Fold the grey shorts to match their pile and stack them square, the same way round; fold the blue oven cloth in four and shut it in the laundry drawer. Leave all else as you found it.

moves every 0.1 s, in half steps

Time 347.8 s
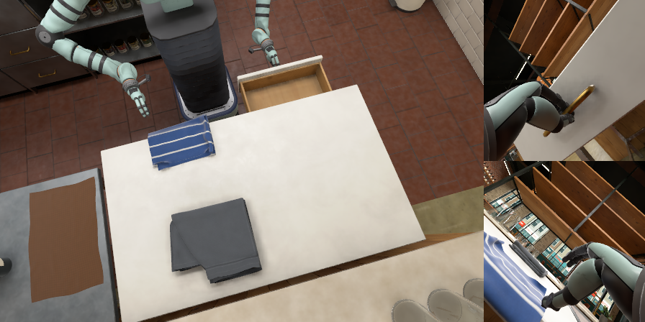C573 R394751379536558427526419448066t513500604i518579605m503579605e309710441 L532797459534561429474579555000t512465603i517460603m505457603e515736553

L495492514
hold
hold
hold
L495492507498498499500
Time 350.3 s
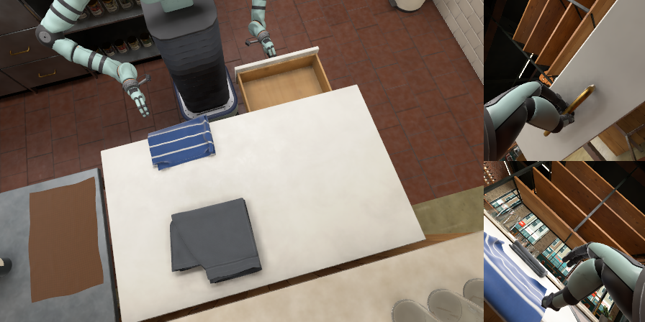C573 R394751379536558427526419448066t513500604i518579605m503579605e309710441 L529797471536561429472579554000t512466603i517460603m505457603e512733561

L494490515
L493490517501498498500
L493490517
L494490515
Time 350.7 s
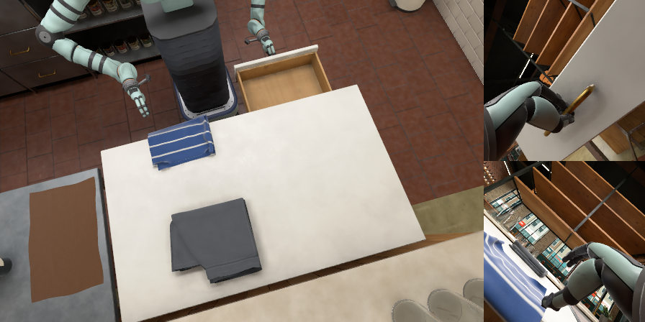C573 R394751379536558427526419448066t513500604i518579605m503579605e309710441 L529797474537561430472579555000t512466603i517460603m505457603e511732563

L494490515
L494490515
L494490515
L494490515502500501500
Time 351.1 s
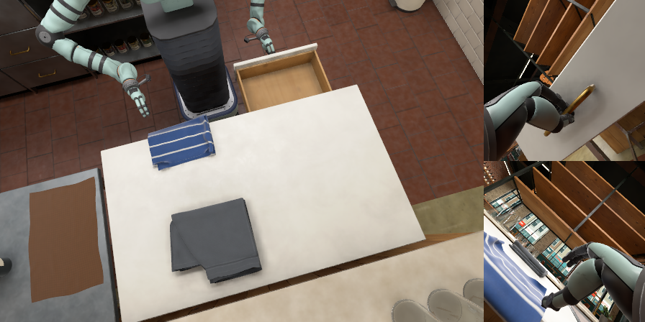C573 R394751379536558427526419448066t513500604i518579605m503579605e309710441 L528797476537561430472579555000t512465603i517460603m505457603e511731564

L494490515
L494490513500498500500
hold
hold
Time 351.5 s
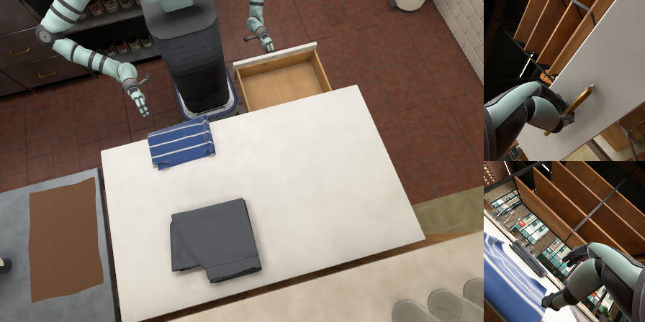C573 R394751379536558427526419448066t513500604i518579605m503579605e309710441 L527797477537562431471579555000t512466603i517460603m505457603e510731565

L497496501
hold
L498494503
Lm499506497
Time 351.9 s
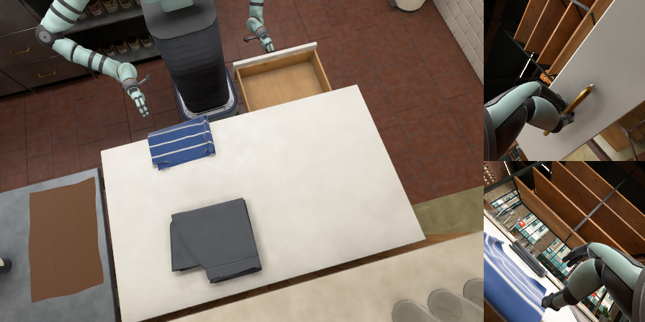C573 R394751379536558427526419448066t513500604i518579605m503579605e309710441 L527798477537562431471579555000t511465603i517460603m505458602e510731565

Lt506473485
L499498502
hold
Lt506475485
hold
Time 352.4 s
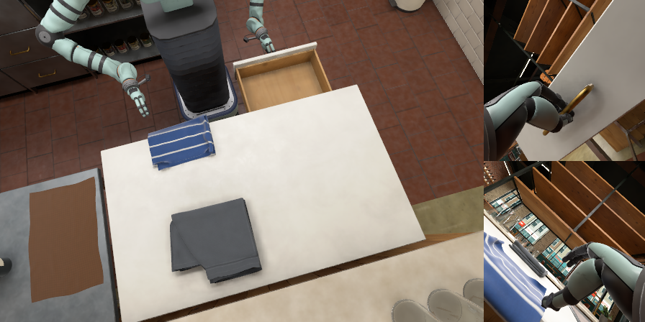C573 R394751379536558427526419448066t513500604i518579605m503579605e309710441 L527798477537562431471579555000t511464602i517460603m503458603e510731564

L499494502t504484491i499510495m501504498
Lt500498498i501501499m500501499
Lt499503500i501497501m500499500
Lt499503500i501496501m499498500
Lt499503500m500497500
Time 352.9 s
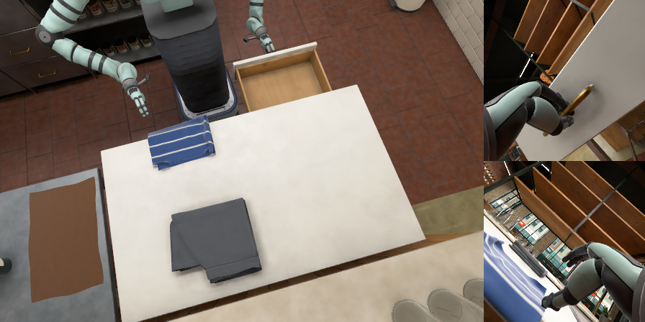C573 R394752379536558427526419448066t513500604i518579605m503579605e309710441 L527798477537562431471579555000t510468602i518457604m503456603e510731564

Li500497500m500497500
Lt500503500i500496500m500496500
Lt500501500i500497500m500496500
Lt501504501i500494501m500495501
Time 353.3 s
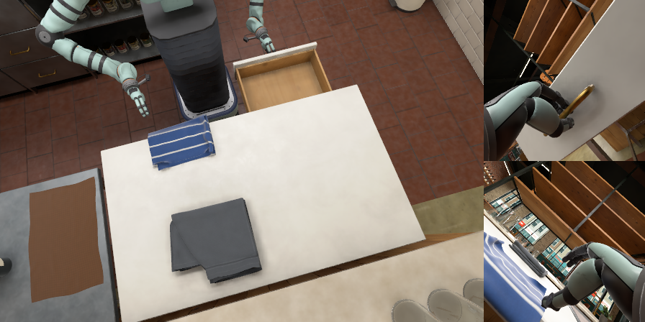C573 R394751379536558427526419448066t513500604i518579605m503579605e309710441 L527798477537562431471579555004t510470602i518454604m503452603e510731565

Lt502508502i500491501m500492502
Lt502508502i500491501m500492502
hold
Lt501503501
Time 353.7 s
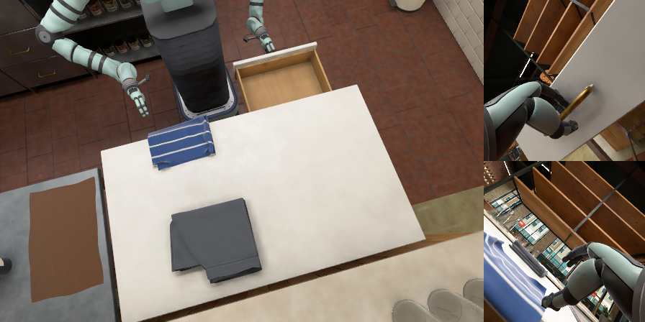C573 R394751379536558427526419448066t513500604i518579605m503579605e309710441 L527798477537562431471579555020t512477604i518444605m503444605e510731565

Li499498500
Lt501502500i499498500m500498500
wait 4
R500500500 L493484517i500499500
L486472534t500501500m500499500
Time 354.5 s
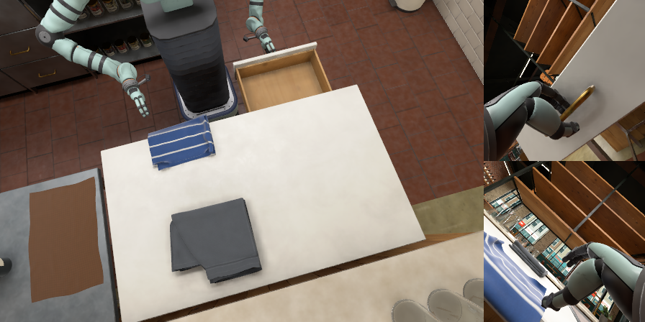C573 R394752379536558427526419448066t513500604i518579605m503579605e309710441 L527797479537562431471578555026t513480604i517442605m503441605e510730566

R499502502 L486468534
R498502503498502499500 L488468524t500502500i500498500m500498500
R499504502 L490464510
R500504500 L492458502498502499500t500503500i500497500m500497500
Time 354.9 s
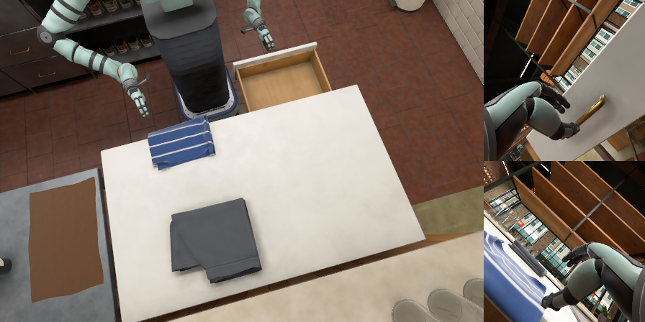C573 R394753379536557427525418448066t513500604i518579605m503579605e310711442 L524790484537562431471578555029t512481604i517440605m503440605e510724572

R500504500498500499500 L492450497500504500500
R500504500 L492442497500506500500t500503500i500497500m500497500
R498504499497502501500 L491436496498506499500t500503500
R497504501 L491432496498508499500t500503500i500498500m500498500
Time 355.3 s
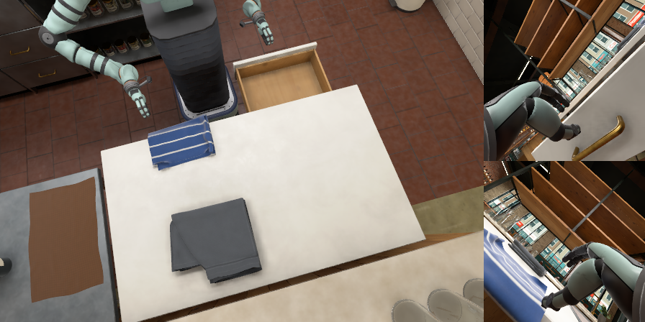C573 R394754379536556426524417449066t513500604i518579605m503579605e310713442 L522778483534562430473578556035t512484604i518437605m503437605e513716577

R499504502 L492430494500508500500t500503500i500497500m500497500
R500506500498500499500t500499500i500501500m500501500 L488434492499510502500
R500506500 L486444493497510501500t500504500i500496500m500497500
R499506502498502499500 L484454491498510499500i500498500
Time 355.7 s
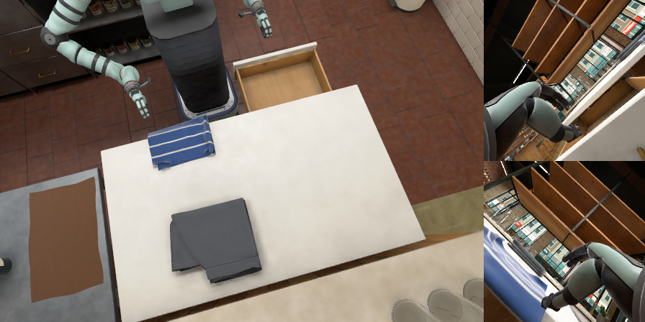C573 R393756379536555425524417450067t513499604i518579605m503579605e311714443 L519764482529563428476578558041t512487604i518434605m503434605e518706579

R497506501 L483466486498510499500t501504500i500497500m500497500
R498506499 L479476481498508499500
R500506500498502499500 L474478475498510499500t500503500i500497500m500497500
R499506502 L471480465498510499500
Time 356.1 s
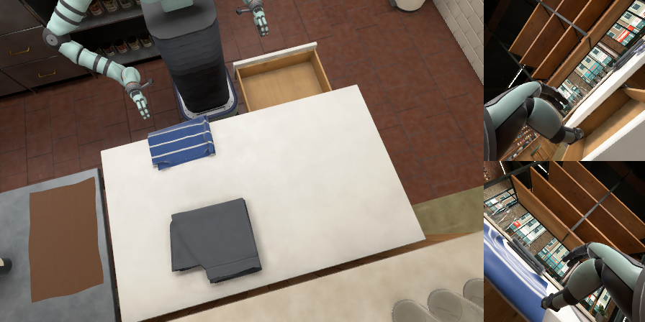C573 R393758379535555424523416451068t513499604i518579605m503579605e312716443 L515759479525562426480578559047t513491604i518431605m503431605e520704578

R497506501498502499500 L466480454499510502500t500503500i500497500m500497500
R498508499 L460482448499512502500
R498508499497500501500 L458484442498512499500t500503500i500497500m501497500
R499508502497502501500 L455484435498512499500
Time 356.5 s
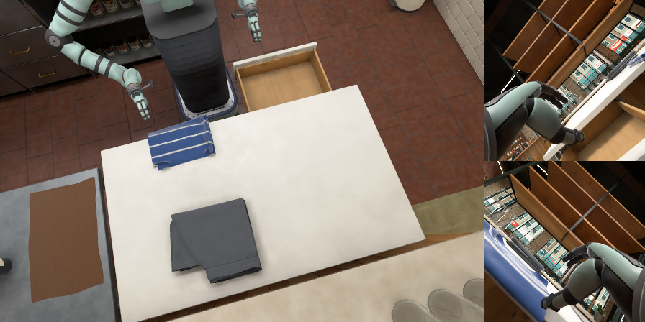C573 R393760379535553423522415452068t513499604i518580605m503579605e313718444 L506755466519561423486579560053t513494604i518428605m503428605e521712574

R499508502498502499500 L452484433497512501500t500503500i500497500m500497500
R497506501t500499500i500501500m500501500 L451486430497512501500e502558448
R497506501498502499500 L451488427499512502500t500502500i500498500m500497500
R500508500 L449488426499512502500t500502500i500498500
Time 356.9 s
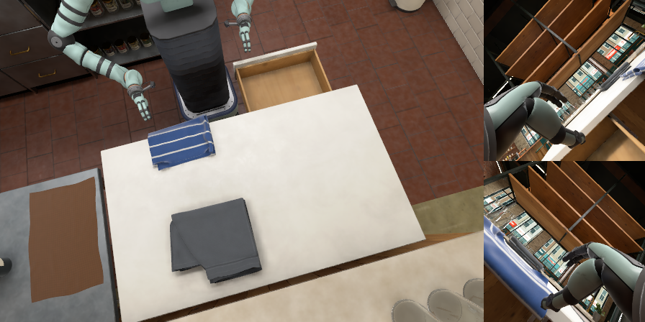C573 R392762379534552421521414453069t513498604i518580605m503580605e314720445 L495752451512560421491580559059t513496604i518425605m503425605e520725563

R500508500498502499500 L448490428498512499500t500502500i500498500m500498500
R499506502 L447492432498512499500t500502500i500498500
R499506502498500499500 L450494436497510501500t500502500i500498500m500498500e493544429
R497506501 L453496441497508501500t500502500i500498500e492538431
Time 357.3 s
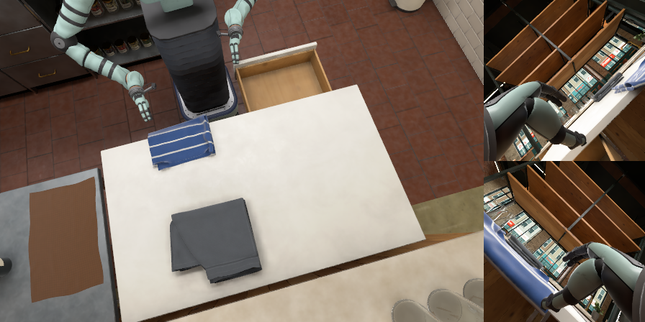C573 R392764379534551421520414453070t513498604i518580605m503580605e315722446 L483751435507558419496581558063t513498604i518423605m503423605e517737548

R499506502497502501500 L454500447499508502500t500502500m500498500e486534437
R499506502m500501500 L453502448499508502500t500502500i500498500m500498500e480532440
R499506502498502499500 L453506453497506501500e477528442
R499506502 L451508454497506501500t500502500
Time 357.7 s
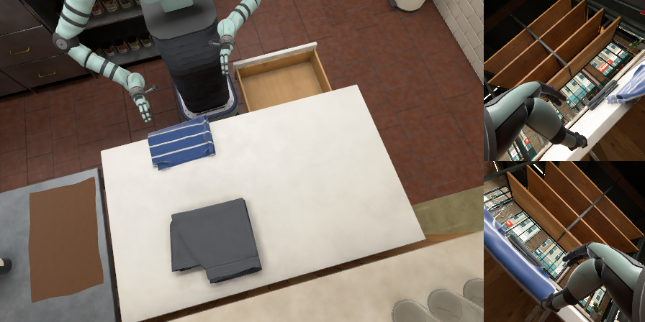C573 R392766378533549420519413454070t513498604i518580605m503581605e316723446 L472752423503557418498582557068t512501604i518420605m503420605e512745534

R499506502498500499500 L453512455497506501500i500499500m500499500
R499506502498502499500i500501500 L453514455496506499500i500499500m500499500
R499504502498502499500 L456516458496506499500
R498504503497500501500 L458518462497506501500t500501500i500499500m500499500
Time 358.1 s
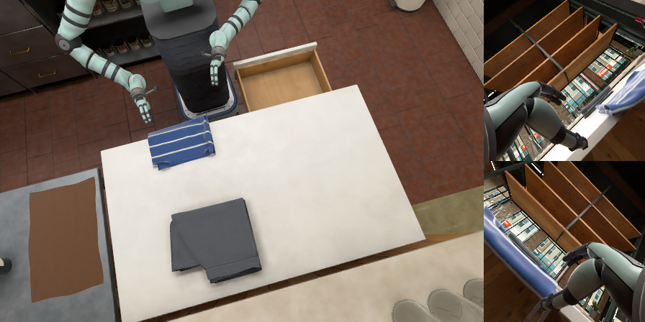C573 R392768378533548419518413455070t513498604i518581605m503581605e317725447 L463755414500554416500584554070t512502604i518419605m503420605e505749523

R499504504497500501500 L462518464497504501500e477510455
R501504503498502499500t500499500 L465518466496504499500
R501504503 L468518468
R499502502 L473518469497502501500
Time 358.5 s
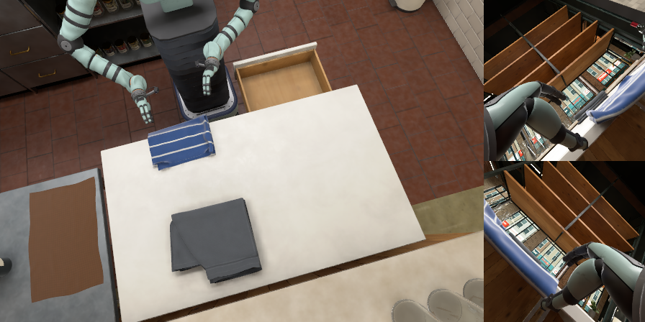C573 R391770378532547418517412456071t513498604i518581605m503581605e318727447 L455760405497552414502586552072t512503604i518418605m503419605e499751514

R499502502497500501500 L478520472494502501500
R501502503e506502495 L481520475
R501502503498502499500 L485522475496500499500
R500502500m500501500 L489526478494500501500
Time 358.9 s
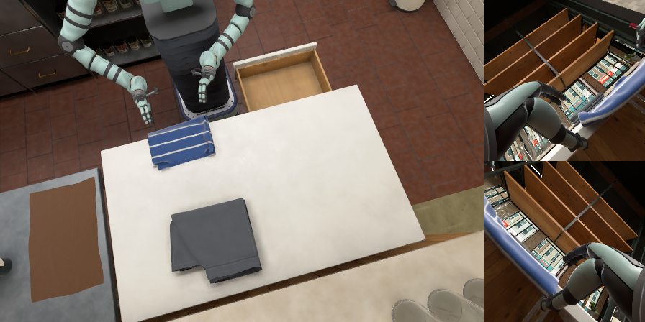C573 R391771378532546417516411457071t513497604i518581605m503581605e319727447 L449765398497548413503587548072t512503604i518418605m503419605e495751506

R501502503 L489528480494500501500
R501500503 L491524484496500499500
R501500503 L496514492497500501500
hold
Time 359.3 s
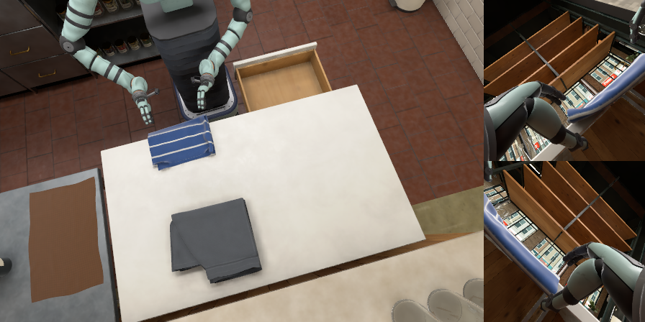C573 R391772378532546417516411457072t513497604i518581605m503582605e319728447 L447771394496545411502589545072t512503604i518418605m503419605e492751500

hold
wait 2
R502496501
L504498501
R503496502
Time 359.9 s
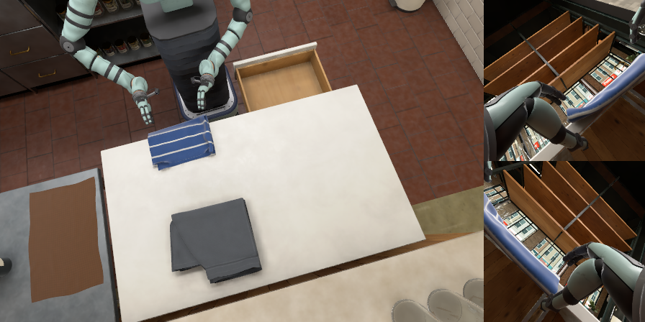C573 R391772378532546417516411457072t513497604i518581605m503582605e319728447 L447771394496545411502589545072t512503604i518418605m503419605e492751500

hold
hold
hold
R500498500498500499500t500498500i500502500m500502500 L500498500m500499500
R502498497497502501500 L498498496
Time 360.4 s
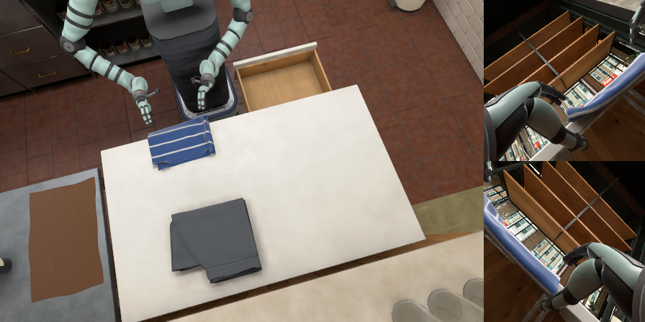C573 R391772378532545417516411458073t512497604i518582605m503582605e319728447 L447771394496545411502589545072t512503604i518418605m503419605e492751500

R505500493497502501500t500499500m500501500 L498496492
R504500491496500499500 L498496492498498499500
R506500492496500499500 L498498492
R505500493497502501500 L498498492
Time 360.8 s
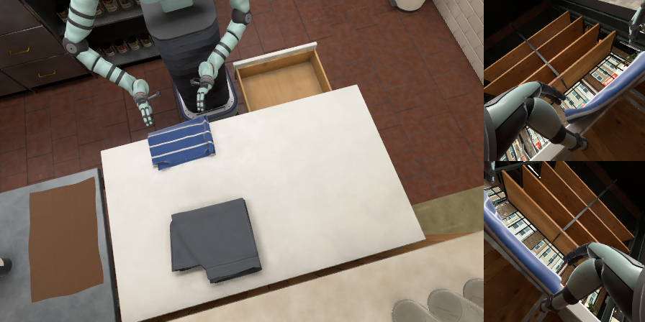C573 R392773376531543415516410460075t512495604i518583605m503583605e322730447 L447771392497545411502589545072t512503604i518418605m503418605e491750497

R505500493497502501500t500498500i500501500m500502500 L498498492499498502500t500501500i500499500m500499500
R505500493 L498496492
R505498493496500499500 L498496492
R505498493 L498496492498500499500
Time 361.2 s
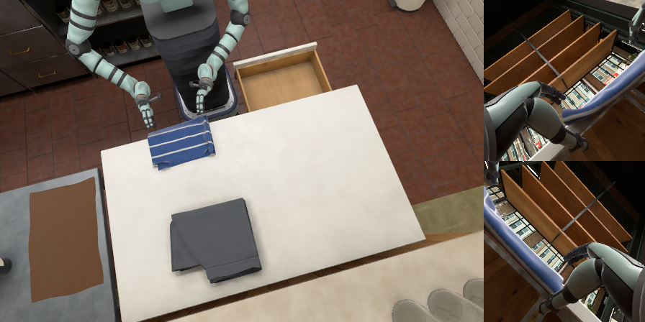C573 R393773374531541414515409462079t512494604i518585605m503585605e324731446 L446771389498544410501590544074t512504604i518417605m503418605e489750495

R505500493497502501500 L498496492498498499500
R505500493496502502500i500501500 L498496492
R506498492494502501500 L498496492
R506498492 L500496490497498501500
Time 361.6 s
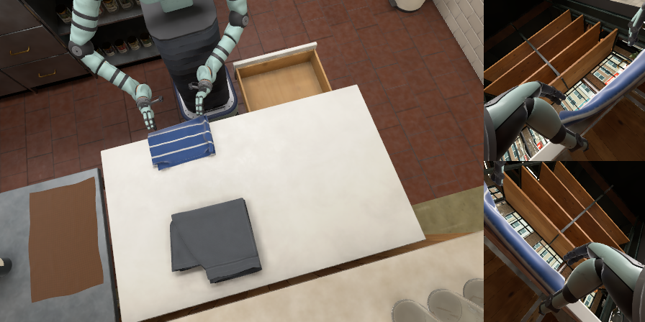C573 R393774372530539413515408464079t512493604i518585605m503585605e326732445 L446771387499544410501590544074t512504604i518417605m503417605e488749493

R505498493497500501500 L500496490
R505498493496500499500 L500498493
R506498492496502499500 L500496493
R506496492497502501500t500499500m500501500 L498496492499498502500
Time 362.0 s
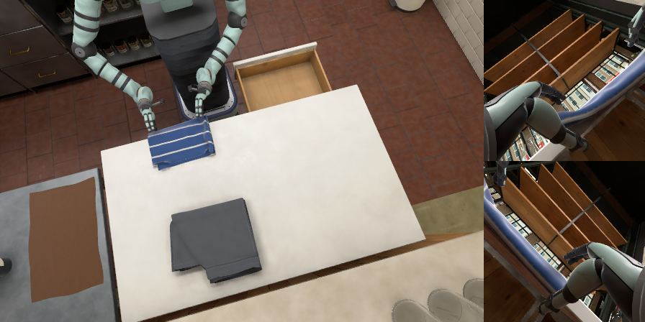C573 R394774369529536411515407467079t512493604i518586605m503585605e329733444 L445771384499542409501591542074t512504604i518417605m503417605e487749490

R505496493497502501500 L500496490
R506496495496502499500 L501496491
R506496492 L500496493498500499500
R506496492497500501500 L500496493
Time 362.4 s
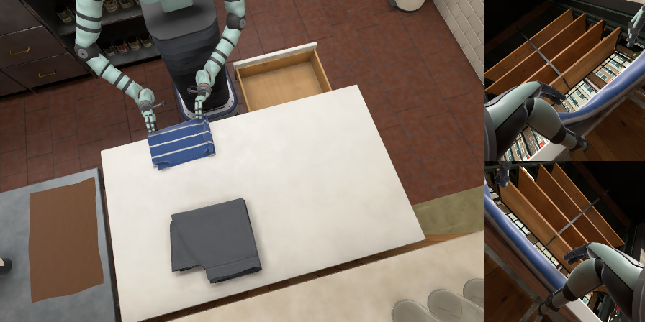C573 R395774368528534410514406469081t512492604i518586605m503586605e331734444 L445771382500542409500591542074t512504604i518417605m503417605e485748488

R506496492497500501500 L498496492500498500500
R506496492497500501500 L498496492
R506496492 L500496493
R505496493 L502496494
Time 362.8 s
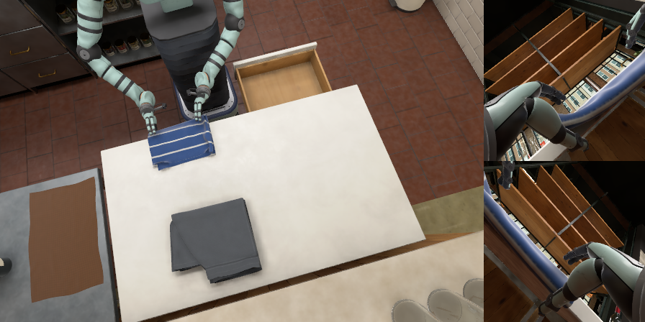C573 R396774365528532410514405471081t512492604i518586605m503586605e333735442 L445771379501542409500591542074t512504604i518417605m503417605e484747486

R505496493 L502494494
R506496492 L500494493497500501500
R506496492 L500496493
R506496492 L500496493500500500500
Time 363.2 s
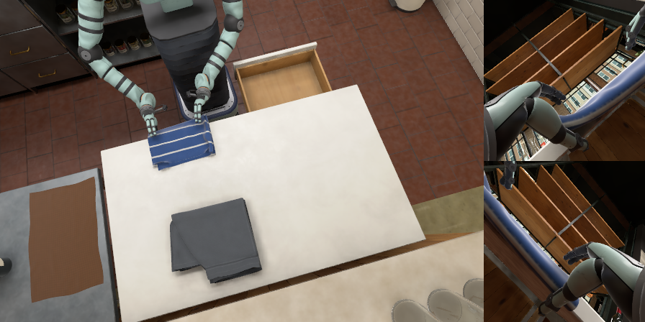C573 R397774363528532410514405471081t512492604i518586605m503586605e335735441 L445770377501541409500591541074t512504604i518417605m503417605e483746484

R506496492 L500494493
R506496492 L500494493
R505496493t500502500i500498500m500498500 L500494493t500498500i500502500m500502500
R502494497t500505501i500496501m500499500 L501494498t500494501
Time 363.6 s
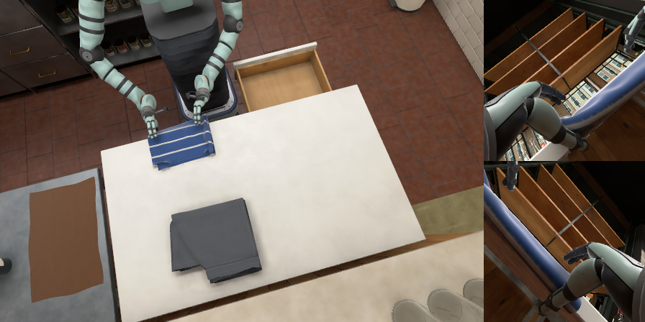C573 R398774360528532410514405471080t512493604i518585605m503586605e336735440 L444770375501541409500591541073t512504604i518418605m503418605e482745482

R501492503t500503500i500498500m500498500 L502494504t500497500m500502500
R500490507t500502500i500499500m500499500 Lt500496500i500502500m500502500
R500488507t500510502i500494501m500496500 L501494506t501488501i500508501m500505500
R500490507t500502500i500499500m500498500 L500496507t500496500i500504500m500505500
